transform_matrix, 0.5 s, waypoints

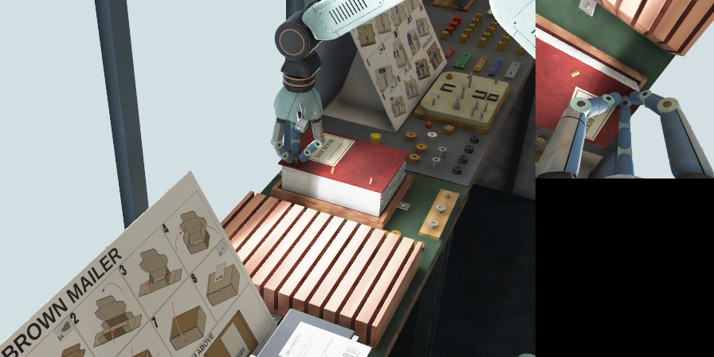R 546 152 100, 0 0 -100, 97 25 0, 13, tips 0 -14 146, 14 8 146, -11 6 146. Base. Camera -257 1131 894, 55 -62 -56, -74 -67 0
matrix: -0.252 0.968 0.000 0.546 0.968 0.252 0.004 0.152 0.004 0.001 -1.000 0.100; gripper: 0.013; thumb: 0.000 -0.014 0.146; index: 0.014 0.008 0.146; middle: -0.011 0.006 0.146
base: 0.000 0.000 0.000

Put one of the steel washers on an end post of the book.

matrix: -0.252 0.968 0.000 0.546 0.968 0.252 0.004 0.152 0.004 0.001 -1.000 0.093; gripper: 0.015; thumb: 0.000 -0.017 0.146; index: 0.016 0.009 0.146; middle: -0.014 0.008 0.146
